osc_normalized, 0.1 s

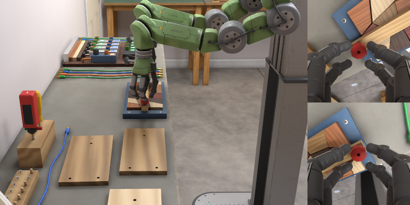R 453 -178 91, 0 0 -100, -44 -90 0, 24, tips 19 -20 147, 18 20 147, -18 20 146, -18 -19 146. L 453 130 91, 0 0 -100, -56 -83 0, 23, tips 19 20 146, 18 -20 147, -18 -20 147, -18 19 147. Base. Camera 424 1557 679, 0 -92 -40, -100 0 0

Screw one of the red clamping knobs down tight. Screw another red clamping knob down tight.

[0.000, 0.000, -0.017, 0.001, 0.002, 0.313, 0.62, 0.000, 0.000, 0.000, 0.000, 0.000, 0.000, 0.000, 0.000, 0.000, 0.000, 0.000, 0.000, 0.000, 0.001, -0.013, 0.000, 0.001, 0.319, 0.63, 0.000, 0.000, 0.000, 0.000, 0.000, 0.000, 0.000, 0.000, 0.000, 0.000, 0.000, 0.000, 0.000, 0.000, 0.000]
